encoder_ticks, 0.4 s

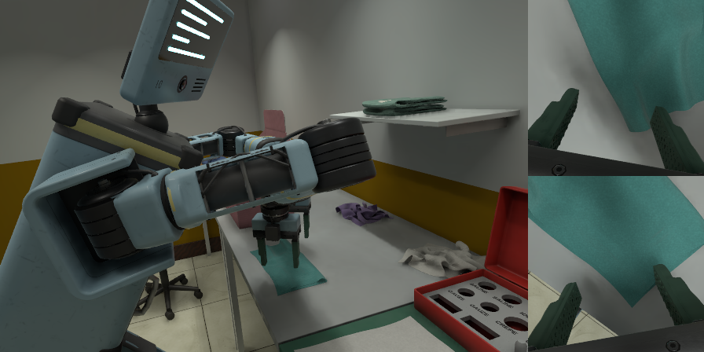R joints 133 20 -110 120 92 -69 43, 380 -41 57, 1 2 -100, 83 -56 -1, 72. L joints 123 30 -101 106 91 -80 -48, 474 106 56, -2 -1 -100, -83 55 1, 72. Torso joints 357. Base. Camera 156 -771 466, 26 94 -24, 95 -29 -10
3562,2271,793,3417,3092,1263,2532,72,3451,2391,900,3257,3082,1138,1504,72,357,0,0,2048

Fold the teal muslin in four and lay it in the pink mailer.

3561,2227,808,3415,3089,1257,2760,64,3448,2350,913,3208,3095,1133,1312,65,356,0,0,2048
